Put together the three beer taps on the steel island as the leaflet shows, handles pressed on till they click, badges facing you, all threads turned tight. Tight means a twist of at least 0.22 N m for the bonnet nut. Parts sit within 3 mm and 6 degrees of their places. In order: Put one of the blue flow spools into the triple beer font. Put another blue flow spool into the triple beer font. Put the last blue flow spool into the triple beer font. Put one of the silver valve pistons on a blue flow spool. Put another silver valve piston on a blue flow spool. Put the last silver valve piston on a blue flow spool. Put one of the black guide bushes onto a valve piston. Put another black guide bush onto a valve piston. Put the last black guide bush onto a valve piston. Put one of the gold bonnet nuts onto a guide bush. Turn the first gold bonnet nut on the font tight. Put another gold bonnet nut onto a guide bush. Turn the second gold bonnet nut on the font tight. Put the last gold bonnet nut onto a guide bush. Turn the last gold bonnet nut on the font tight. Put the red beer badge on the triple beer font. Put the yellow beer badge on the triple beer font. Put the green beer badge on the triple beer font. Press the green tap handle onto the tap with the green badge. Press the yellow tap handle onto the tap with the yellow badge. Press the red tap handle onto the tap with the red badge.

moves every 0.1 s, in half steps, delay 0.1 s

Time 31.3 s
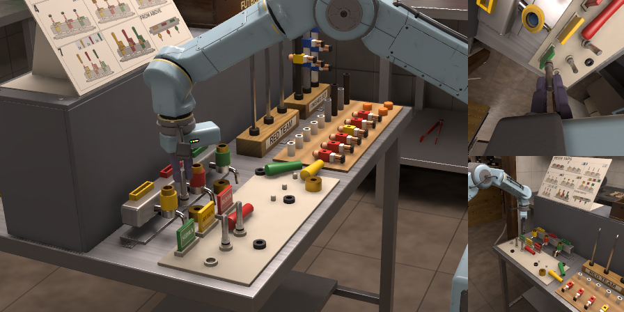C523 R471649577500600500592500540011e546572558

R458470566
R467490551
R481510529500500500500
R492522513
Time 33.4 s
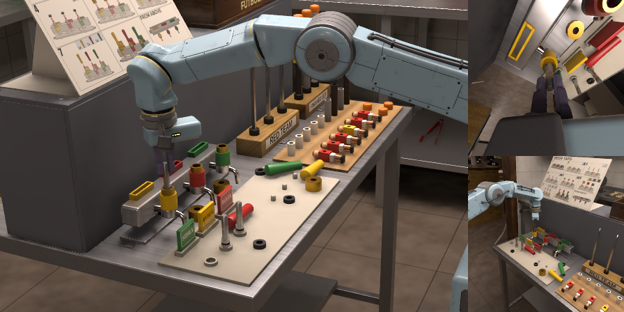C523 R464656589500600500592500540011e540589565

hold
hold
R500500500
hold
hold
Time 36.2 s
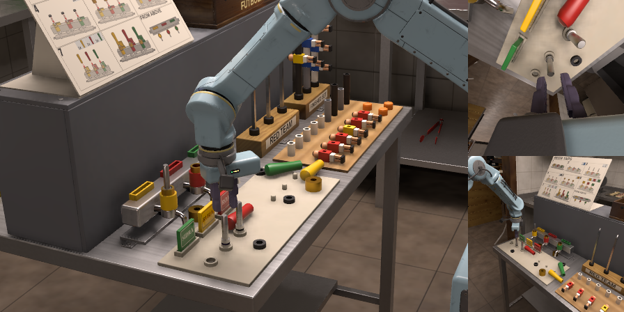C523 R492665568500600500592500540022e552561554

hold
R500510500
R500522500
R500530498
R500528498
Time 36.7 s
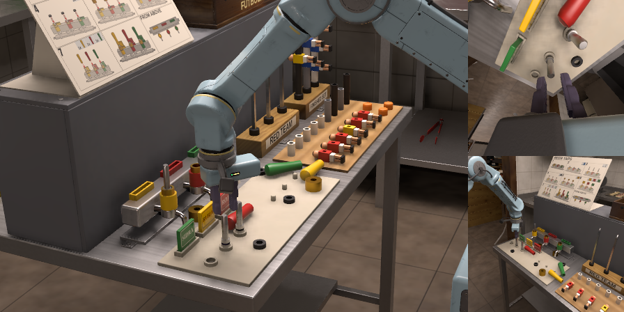C523 R491668568500600500592500540022e551563554

R500524500
R500520500
R500512500
R500504500
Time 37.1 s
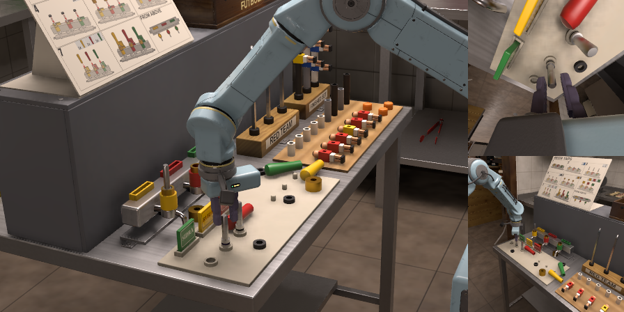C523 R492673568500600500592500540022e549566554

hold
hold
R502500500500500500486
R506500503
hold
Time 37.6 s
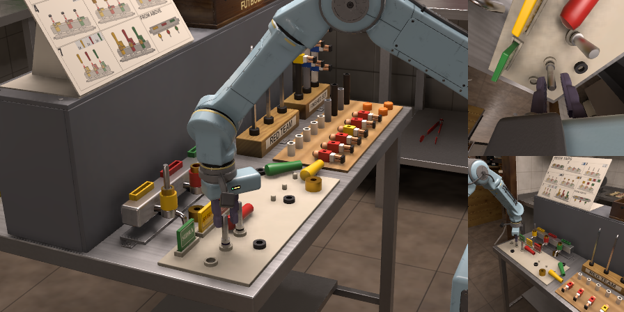C523 R492673568500600500592500540015e549566555

hold
hold
R498482498
R497462504500502500496
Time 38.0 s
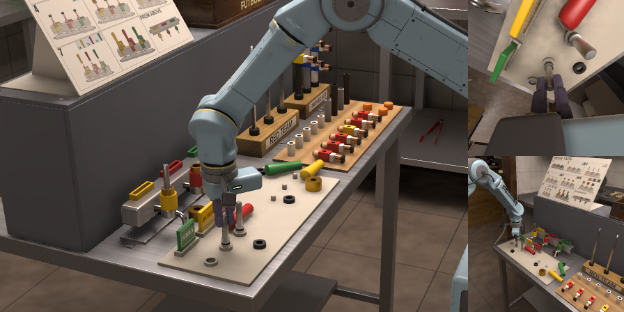C523 R492672568500600500592500540011e550565555

R492444525
R483436552
R477438575
R470446590
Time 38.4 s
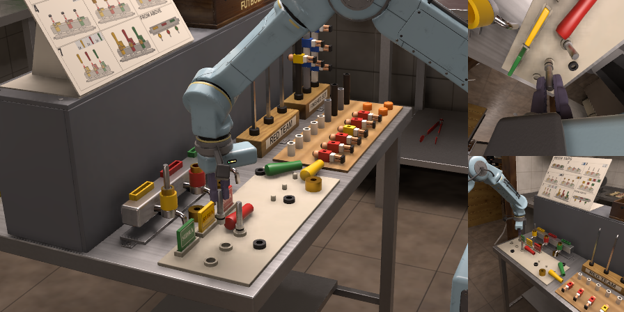C523 R489659578500600500592500539011e553562559

R469454598
R469456598
R469454596502500500500
R469458594
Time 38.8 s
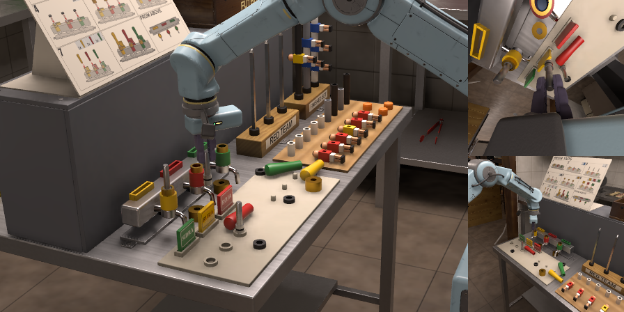C523 R482649599500600500592500539011e552568569

R471470584
R475486571
R484508544
R493524519
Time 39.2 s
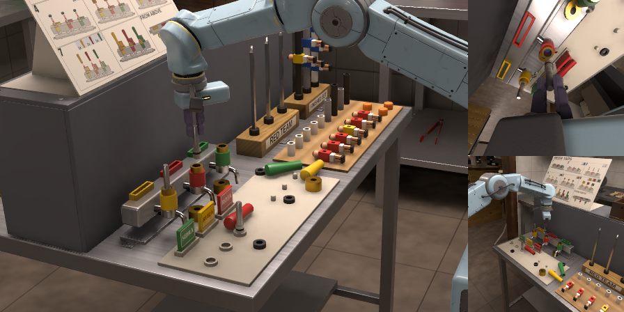C523 R477646614500600500592500539011e549580578

R499520504
R500506500
hold
hold
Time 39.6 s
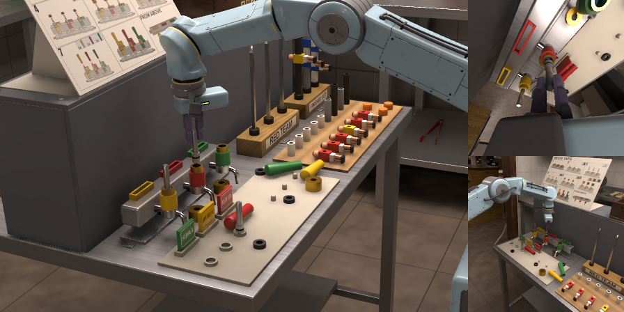C523 R477648615500600500592500539011e548581578

hold
R500504500
R500510502
R500512502
R500512500
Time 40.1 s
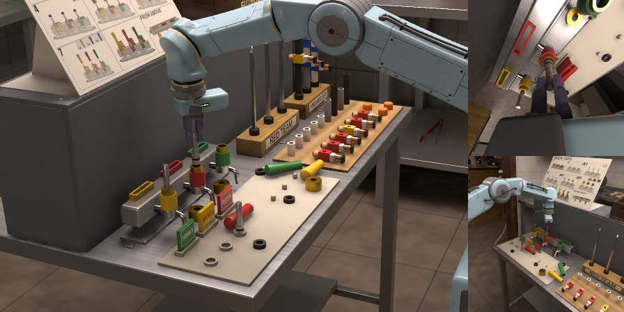C523 R477650615500600500592500539011e548582578

R500512500
R500512500
R500510500
R500510500
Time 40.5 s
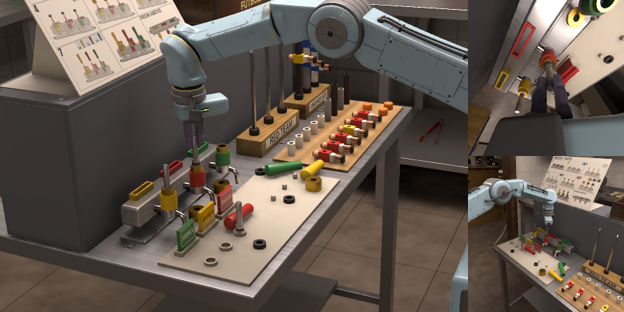C523 R477653615500600500592500539011e548583579

R500510500
R500512500
R500510500
R500510500
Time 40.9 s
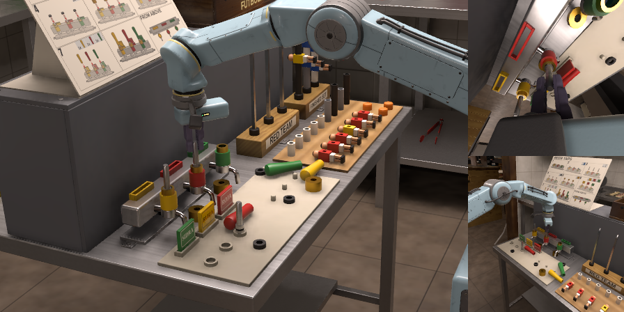C523 R477655615500600500592500539011e547584579

R500510500
hold
hold
R500500500
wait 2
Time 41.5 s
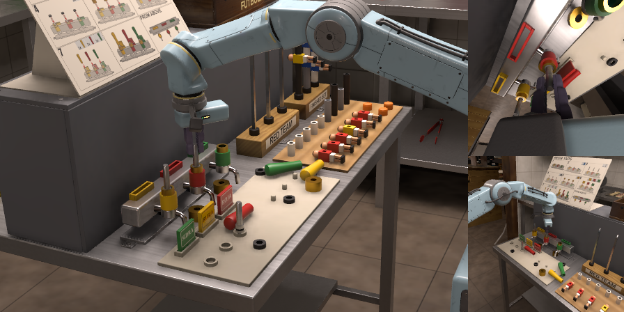C523 R477656615500600501592500539011e547584579

hold
R500500500500500500511
hold
hold
hold
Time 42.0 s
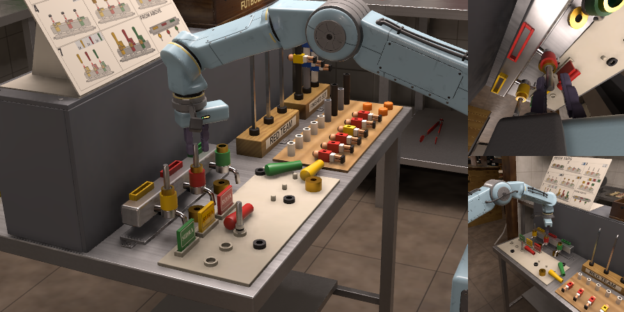C523 R477656615500600500592500539022e547584579

R498496500
R498482500
R504470490
R517464471
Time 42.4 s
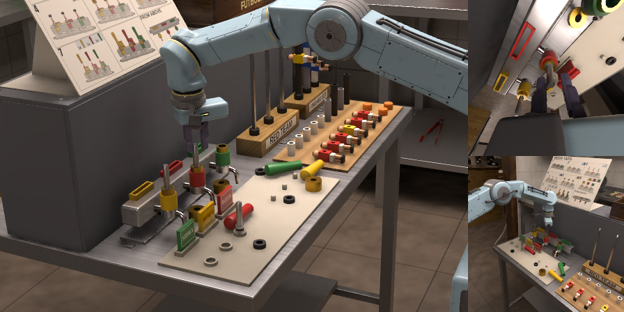C523 R477653615500600501592500539022e548582578

R531474451
R542502434
R549528427
R553538418
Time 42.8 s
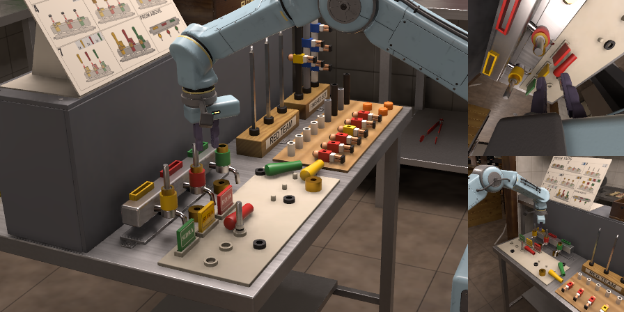C523 R485652601500600501592500539022e553567570

R555538416
R553538420
R545538429
R530536455
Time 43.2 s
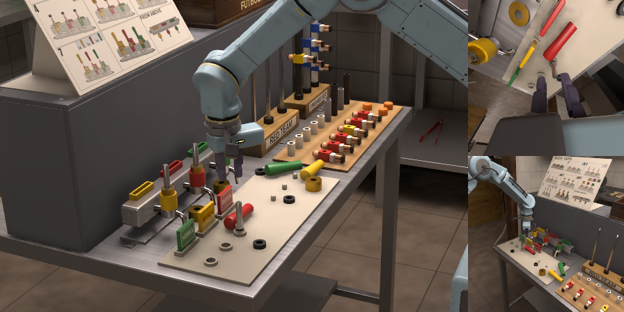C523 R496661584500600501592500539022e556558562

R514532480
R503518494
R500506498
hold
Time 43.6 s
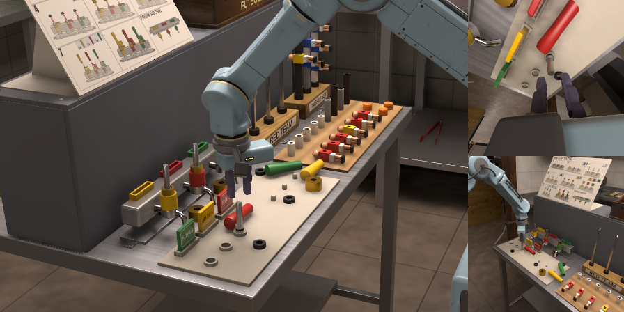C523 R498665581500600501592500539022e555559561

hold
R500510500
R500522500
R498528500498498500500
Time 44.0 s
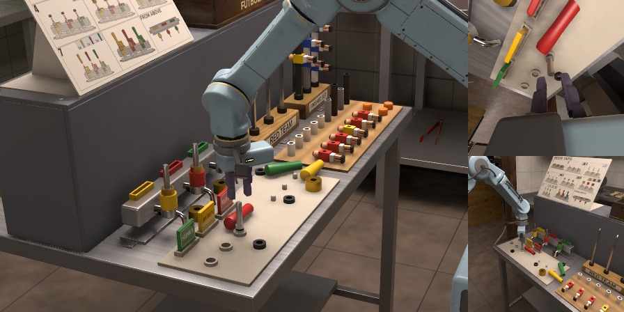C523 R498667581500600501592500539022e554560561

R498528500
R500524500500500500500
R500522498
hold
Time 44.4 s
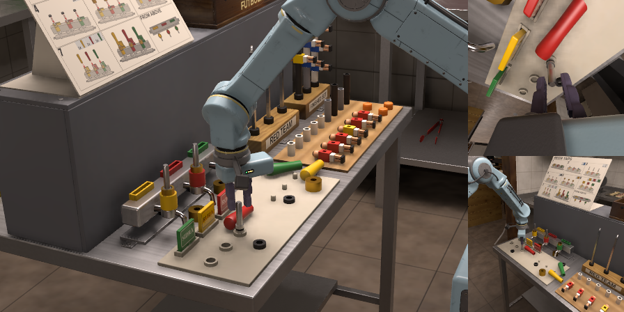C523 R498673581500600500592500540022e552564562

hold
hold
R500500500
R500500500500500500486
R504500501
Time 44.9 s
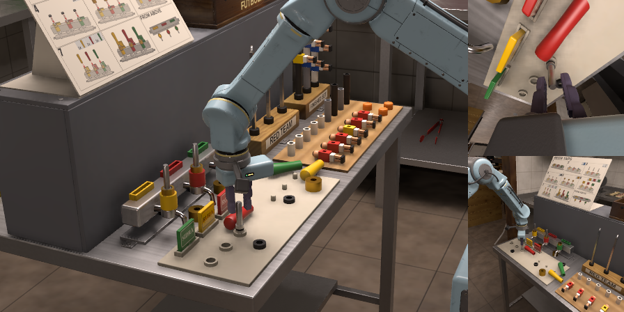C523 R498673581500600500592500540022e552564562

R506500503
hold
hold
R500500500500500500496
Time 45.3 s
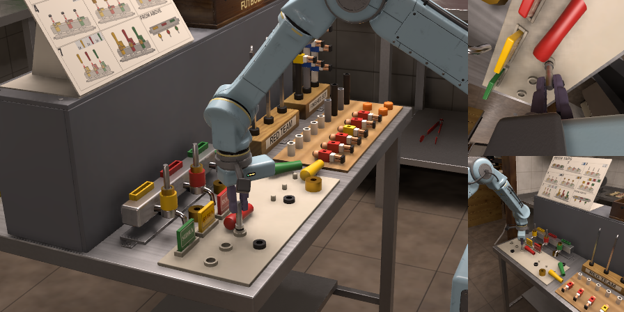C523 R499673581500600500592500540011e552564562

hold
hold
R500484500
R499464504
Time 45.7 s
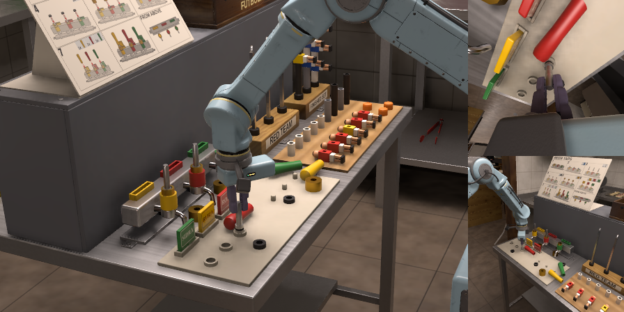C523 R499673581500600500592500540011e553563562

R496446526
R491438551
R489446577
R488458593
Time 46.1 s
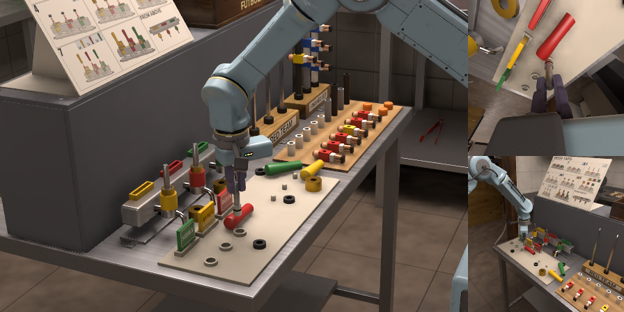C523 R497661589500600500592500540011e557559566

R484464601
R484464601
R484462601
R484462603
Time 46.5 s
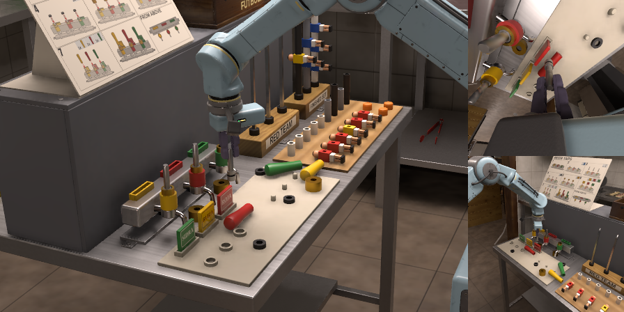C523 R494653611500600500592500540011e557565577

R484462603
R485466597
R487478587
R488494571
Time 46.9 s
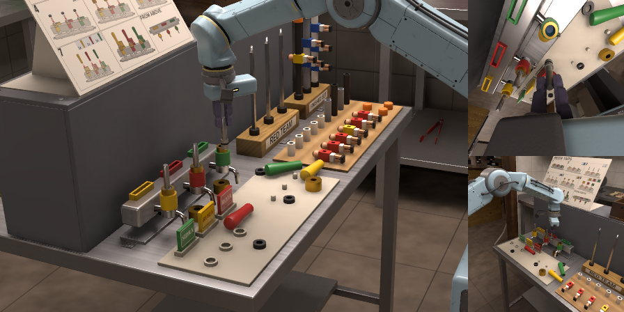C523 R491645633500600500592500540011e556577589

R490514543
R497524518
R499518504
hold
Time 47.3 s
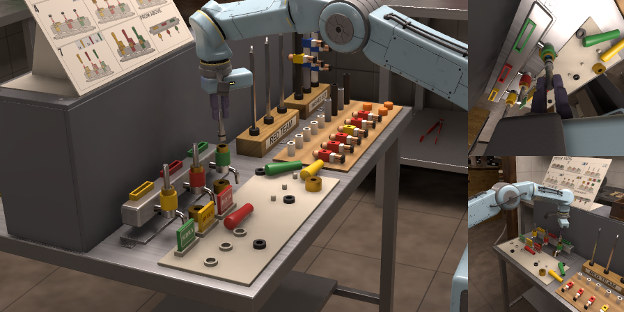C523 R490648641500600500592500540011e555585593

hold
hold
R500500498
R500506498
R500510500
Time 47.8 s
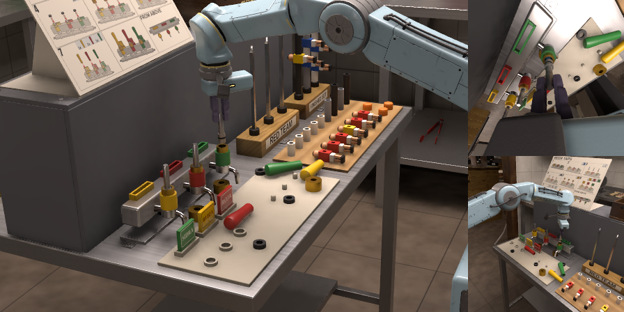C523 R490648641500600500592500540011e555585592

R498510500
R500510500
R500510498
R500512500
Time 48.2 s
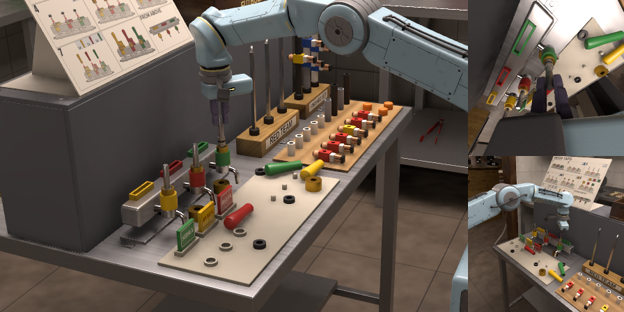C523 R490651641500600500592500540011e554586593

R500512500
R500512500
R500510500
R500510500
